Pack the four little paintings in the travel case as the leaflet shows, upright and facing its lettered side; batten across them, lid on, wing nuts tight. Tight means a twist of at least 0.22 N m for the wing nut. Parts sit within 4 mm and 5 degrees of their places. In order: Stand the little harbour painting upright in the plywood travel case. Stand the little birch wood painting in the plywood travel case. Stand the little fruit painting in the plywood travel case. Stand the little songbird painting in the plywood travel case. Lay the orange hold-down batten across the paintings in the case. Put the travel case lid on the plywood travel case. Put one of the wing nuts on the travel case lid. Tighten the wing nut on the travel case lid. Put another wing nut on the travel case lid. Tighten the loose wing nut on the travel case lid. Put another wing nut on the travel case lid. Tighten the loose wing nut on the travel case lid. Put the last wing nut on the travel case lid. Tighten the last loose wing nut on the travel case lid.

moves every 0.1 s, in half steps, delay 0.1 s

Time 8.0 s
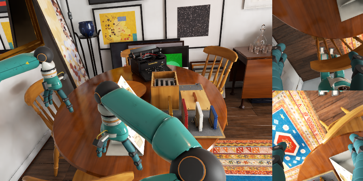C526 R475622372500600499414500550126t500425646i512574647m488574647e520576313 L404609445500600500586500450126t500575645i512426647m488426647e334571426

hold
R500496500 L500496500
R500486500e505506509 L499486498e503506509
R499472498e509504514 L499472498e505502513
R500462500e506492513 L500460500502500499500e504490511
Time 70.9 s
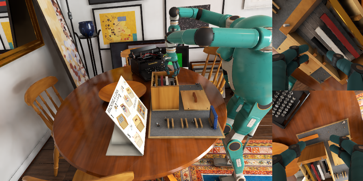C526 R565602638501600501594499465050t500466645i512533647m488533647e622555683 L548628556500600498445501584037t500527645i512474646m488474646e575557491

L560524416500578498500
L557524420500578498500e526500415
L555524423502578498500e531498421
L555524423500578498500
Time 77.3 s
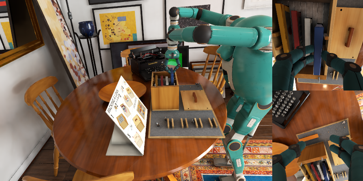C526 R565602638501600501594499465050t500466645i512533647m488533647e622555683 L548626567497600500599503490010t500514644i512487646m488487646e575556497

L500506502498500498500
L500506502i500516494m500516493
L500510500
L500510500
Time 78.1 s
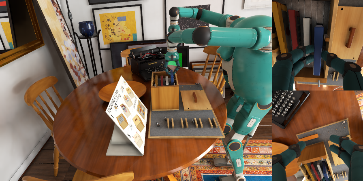C526 R565602638501600501594499465050t500466645i512533647m488533647e622555683 L548630567497600499599502490010t500514644i512487646m488487646e575558498

hold
hold
L500520502498500498500
L498538502498500496500
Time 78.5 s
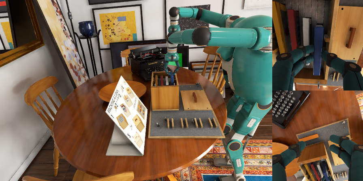C526 R565602638501600501594499465050t500466645i512533647m488533647e622555683 L548630567497600499599502490010t500514644i512487646m488487646e575558498

L498540500500500496500
L498530500500500496500
L500516500
hold
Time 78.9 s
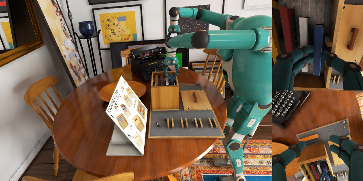C526 R565602638501600501594499465050t500466645i512533647m488533647e622555683 L548638567500600498599499490010t500514644i512487646m488487646e574563500

hold
R491510495500522500500 L498500500t500485494i500512495m500513495
R481528490500546500500 Lt500495498i500504498m500504498
R466564481500554500500 L496500500t500501500i500499500m500499500
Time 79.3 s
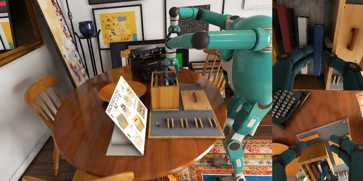C526 R564602637501600501591499459050t500466645i512533647m488533647e621556683 L548638567501600497599499490010t500514644i512487646m488487646e574564501

R455596474500552500500 L496496500500498500500t500502500i500498500m500498500
R451612470500552502500 L498480500500486500500t500503500i500497500m500497500
R451616470500554502500 L500464496500468500500t500504500i500496500m500496500
R453614470500556502500 L501464488500448500500t500513500i500487500m500487500
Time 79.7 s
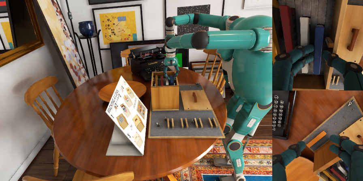C526 R556621632502600500568499427050t500466645i512533647m488533647e613564679 L547637567501600497600499494015t500517645i512485646m488485646e574563501

R453614470500558502500e460554462 L502476478502432500500t500515500i500484500m500484500e502472476
R453616470500556502500 L502476462502424500500t500512501
R453616470500552502500 L503470445500422500500t500507501i500492500m500492500
R455614472500548502500 L503462427500422500500
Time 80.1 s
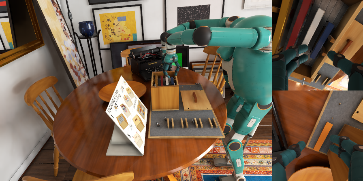C526 R546646626501600500533500405050t500466645i512533647m488533647e604577670 L548631562501600499592499539044t500531645i512470646m488470646e575557495

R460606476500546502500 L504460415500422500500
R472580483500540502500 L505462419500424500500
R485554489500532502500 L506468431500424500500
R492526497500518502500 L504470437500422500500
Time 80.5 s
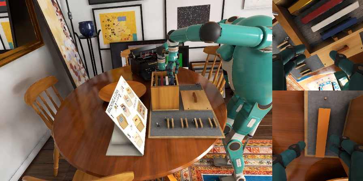C526 R538667620502600500499500400050t500466645i512533647m488533647e598590659 L549622546501600500556499583049t500534646i512467646m488467646e579550479

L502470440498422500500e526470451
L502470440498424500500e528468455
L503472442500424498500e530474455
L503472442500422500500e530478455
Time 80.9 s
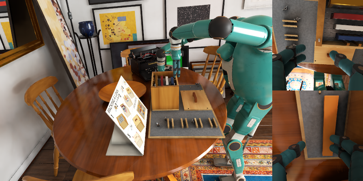C526 R537671620501600500491500400050t500466645i512533647m488533647e598592657 L550616532500600500502500600050t500534646i512467646m488467646e585544468

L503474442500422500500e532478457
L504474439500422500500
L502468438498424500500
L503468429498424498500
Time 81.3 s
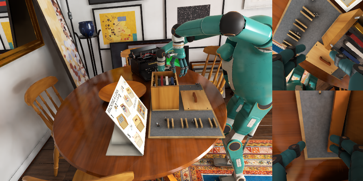C526 R537671620501600500491500400050t500466645i512533647m488533647e598592657 L550610520500600501446499584050t500534646i512467646m488467646e592539458

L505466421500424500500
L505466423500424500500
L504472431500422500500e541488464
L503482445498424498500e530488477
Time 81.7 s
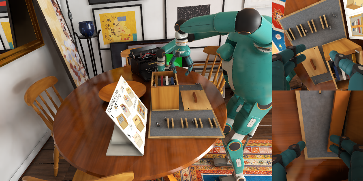C526 R537671620501600500492500400050t500466645i512533647m488533647e598592657 L552603504499600501409499542050t500534646i512467646m488467646e601537448

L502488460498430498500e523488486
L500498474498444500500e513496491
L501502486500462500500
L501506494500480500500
